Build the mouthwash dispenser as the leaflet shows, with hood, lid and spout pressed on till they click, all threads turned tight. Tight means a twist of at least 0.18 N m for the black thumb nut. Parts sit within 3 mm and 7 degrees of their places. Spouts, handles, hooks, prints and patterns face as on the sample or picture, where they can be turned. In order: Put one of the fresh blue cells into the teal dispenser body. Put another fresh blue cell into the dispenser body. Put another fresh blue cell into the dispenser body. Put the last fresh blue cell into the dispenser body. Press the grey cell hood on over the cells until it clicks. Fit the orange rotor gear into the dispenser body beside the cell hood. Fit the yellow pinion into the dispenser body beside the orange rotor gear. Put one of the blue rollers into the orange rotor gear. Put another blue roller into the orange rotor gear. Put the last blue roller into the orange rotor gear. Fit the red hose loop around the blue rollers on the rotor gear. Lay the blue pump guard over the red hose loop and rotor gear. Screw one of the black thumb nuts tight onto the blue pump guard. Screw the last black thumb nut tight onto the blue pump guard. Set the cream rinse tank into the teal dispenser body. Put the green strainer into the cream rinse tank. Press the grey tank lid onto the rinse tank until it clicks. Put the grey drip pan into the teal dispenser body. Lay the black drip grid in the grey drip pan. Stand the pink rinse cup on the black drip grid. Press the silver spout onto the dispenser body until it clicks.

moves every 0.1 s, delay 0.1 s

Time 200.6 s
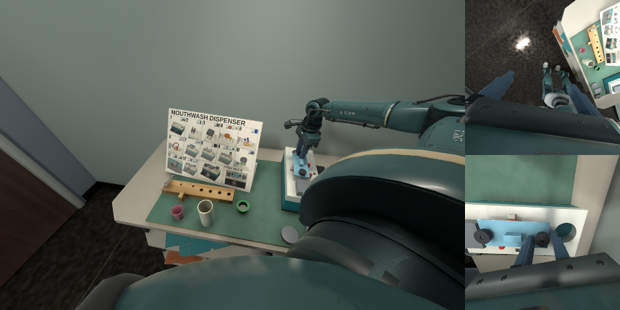C542 R572618378499600500473500596033e605541314 L391507260500600499581501559110e406480192 E465542

R500500499500446500500
R500500500500445500500
R500500500500446500500
R500500500500446500500
R500500500500445500500
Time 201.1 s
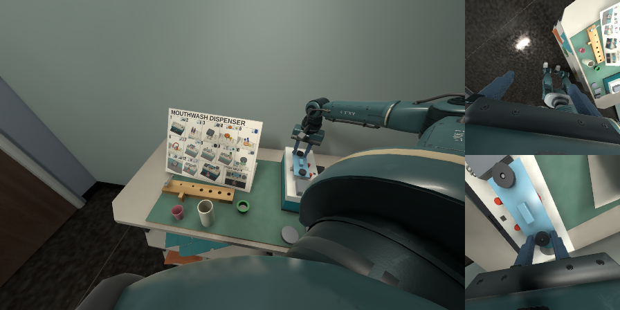C542 R572618378499600500404499527033e605541314 L391507260500600499581501559110e406480192 E465542

R500500500500445500500
R500500500500447500500
R500500500500446500500
R500500500500446500500
R500500500500445500500
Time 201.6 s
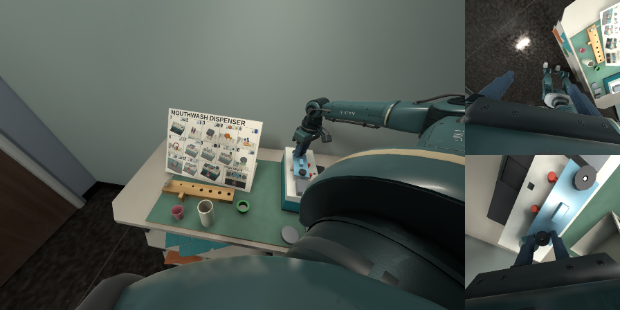C542 R572618378499600500421499438033e605541314 L391507260500600499581501559110e406480192 E465542

R500500500500446500500
R500500500500446500500
R500500500500446500500
R500500500500446500500
R500500500500446500500
